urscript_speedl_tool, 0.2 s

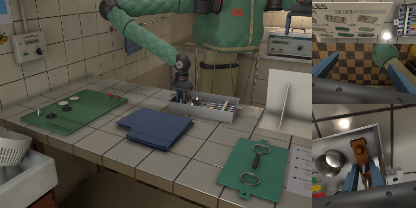R 129 560 1320, 0 100 0, -91 0 42, 24. L 627 192 1199, 0 100 0, -74 0 67, 110. Base. Camera 589, 0 40 92, 100 0 0

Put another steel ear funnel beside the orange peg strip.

speedl(in_tool([-0.003, -0.001, -0.001, 0.00, 0.00, 0.00]), a=5) # right
rq_move(163) # right
speedl(in_tool([0.000, 0.000, 0.000, 0.00, 0.00, 0.00]), a=5) # left
rq_move(0) # left
set_base([0.000, 0.000, 0.00])
